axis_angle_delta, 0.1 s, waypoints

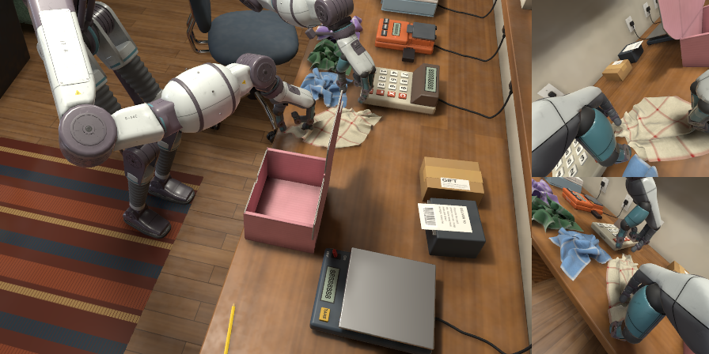R 637 -30 775, 0 1 -100, 84 54 0, 28, tips 21 25 153, 22 91 155, 8 54 93. L 758 119 829, 1 -1 -100, -95 32 -1, 27, tips 21 -25 153, 22 -91 155, 8 -54 93. Base. Camera 1005 -1024 1743, -28 60 -75, 91 42 0

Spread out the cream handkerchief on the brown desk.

right position: 0.0 0.0 -0.1; rotation: -0.13 -0.06 0.99 0.4; gripper: 2.7; thumb: 0.0 0.0 0.0; index: 0.0 0.0 0.0; middle: 0.0 0.0 0.0
left position: 0.0 -0.1 0.0; rotation: 0.61 -0.52 0.60 0.4; gripper: 2.7; thumb: 0.0 0.0 0.0; index: 0.0 0.0 0.0; middle: 0.0 0.0 0.0
base: 0.0 0.0 0.0
